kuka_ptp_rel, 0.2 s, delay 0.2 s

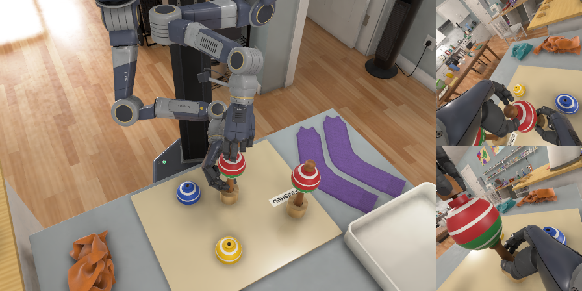R joints 0 32 -79 82 -37 -85 161, 518 70 81, 74 47 -47, 54 -84 0, 16, tips 15 30 124, 25 60 126, 6 62 125, -10 43 56, -22 42 51. L joints -66 94 83 101 -67 -73 -53, 521 75 250, -1 -1 -100, -97 24 1, 37, tips 15 -21 125, 24 -72 126, 6 -73 125, -10 -40 66, -22 -39 59. Torso joints 591. Base. Camera 1140 -35 1016, -64 8 -77, 12 99 0

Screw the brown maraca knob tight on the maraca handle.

R: GRIP(1.5)
L: PTP_REL {A1 -1.21, A2 -3.96, A3 -3.68, A4 -5.52, A5 -12.78, A6 -2.56, A7 28.97}
L: GRIP(37.1)
